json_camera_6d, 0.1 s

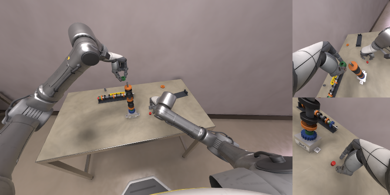R 44 87 743, -9 71 70, -28 -69 67, 16, tips 15 28 134, 17 73 136, 7 47 80, -11 43 72. L -123 -106 543, 8 73 68, -54 60 -59, 8, tips 16 -34 134, 16 -68 136, 7 -48 68, -11 -47 60. Base. Camera 1403, 0 -70 -72
{"right": {"position": [0.044, 0.087, 0.743], "rotation": [-0.956, 0.135, -0.261, -0.280, -0.689, 0.669], "gripper": 0.016, "thumb": [0.015, 0.028, 0.134], "index": [0.017, 0.073, 0.136], "middle": [0.007, 0.047, 0.080], "ring": [-0.011, 0.043, 0.072]}, "left": {"position": [-0.123, -0.106, 0.543], "rotation": [0.836, 0.324, -0.442, -0.543, 0.601, -0.587], "gripper": 0.008, "thumb": [0.016, -0.034, 0.134], "index": [0.016, -0.068, 0.136], "middle": [0.007, -0.048, 0.068], "ring": [-0.011, -0.047, 0.060]}, "base": [0.000, 0.000, 0.000]}

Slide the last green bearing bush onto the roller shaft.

{"right": {"position": [0.045, 0.087, 0.743], "rotation": [-0.956, 0.136, -0.261, -0.280, -0.689, 0.669], "gripper": 0.016, "thumb": [0.015, 0.028, 0.134], "index": [0.016, 0.074, 0.136], "middle": [0.006, 0.047, 0.080], "ring": [-0.011, 0.043, 0.071]}, "left": {"position": [-0.116, -0.102, 0.539], "rotation": [0.836, 0.325, -0.442, -0.543, 0.601, -0.586], "gripper": 0.000, "thumb": [0.017, -0.052, 0.129], "index": [0.019, -0.051, 0.130], "middle": [0.007, -0.048, 0.068], "ring": [-0.011, -0.047, 0.060]}, "base": [0.000, 0.000, 0.000]}
